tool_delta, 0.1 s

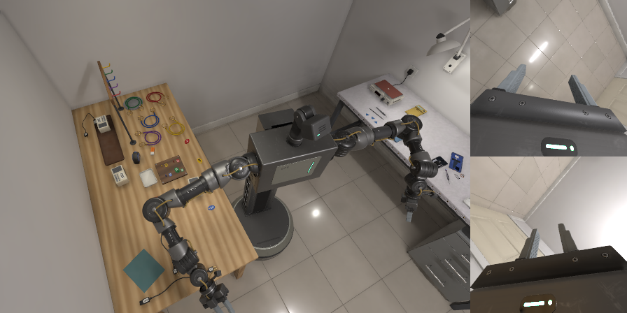R 9 1229 41, 58 52 -63, 79 -56 26, 38. L 950 1240 491, 24 88 -41, -53 -23 -81, 86. Base. Camera 1450, 3 83 55, 100 -3 0

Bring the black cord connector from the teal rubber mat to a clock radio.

R506443473522498519500 L501500500 B500500500
